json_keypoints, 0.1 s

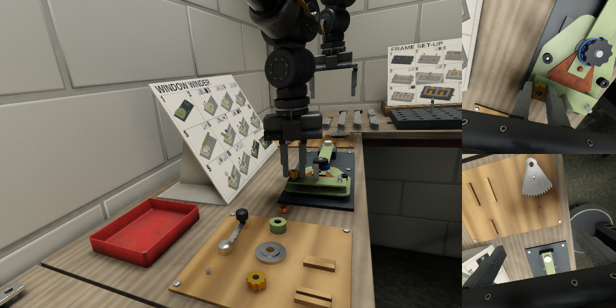R 484 -324 1033, 0 0 -100, -98 -20 0, 110. L 450 68 918, 0 0 -100, -93 -38 0, 22. Base. Camera 236 549 1126, 59 -75 -29, -80 -59 -11
{"right": {"points": [484.1, -323.3, 1153.1, 547.7, -310.6, 1033.0, 420.3, -336.7, 1033.2]}, "left": {"points": [449.8, 68.3, 1037.9, 430.3, 60.4, 917.9, 469.5, 76.4, 917.9]}, "base": [0.0, 0.0, 0.000]}

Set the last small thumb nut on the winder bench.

{"right": {"points": [484.0, -323.7, 1153.0, 547.6, -311.0, 1033.0, 420.2, -337.1, 1033.1]}, "left": {"points": [449.4, 68.1, 1039.5, 442.9, 60.7, 919.5, 455.8, 75.9, 919.5]}}
